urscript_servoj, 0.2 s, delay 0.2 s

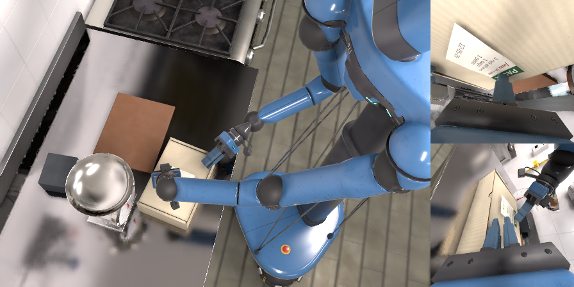R joints -2 -32 108 76 -17 26, 415 -140 987, 90 31 -31, 37 -18 91, 12. L joints -26 38 45 35 -76 -81, 563 -161 983, -10 -57 -82, 98 -18 0, 0. Torso joints 834. Base. Camera 671 422 2469, -19 -38 -90, -94 35 5
servoj([-0.0382, -0.5639, 1.8787, 1.3321, -0.2909, 0.4557]) # right
rq_move(222) # right
servoj([-0.4575, 0.6719, 0.7851, 0.6115, -1.3200, -1.4144]) # left
rq_move(255) # left
set_torso([0.834])
set_base([0.000, 0.000, 0.0000])

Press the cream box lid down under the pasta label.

servoj([-0.0353, -0.5577, 1.8511, 1.4006, -0.2885, 0.3838]) # right
servoj([-0.4387, 0.5166, 1.0491, 0.5997, -1.4224, -1.3654]) # left
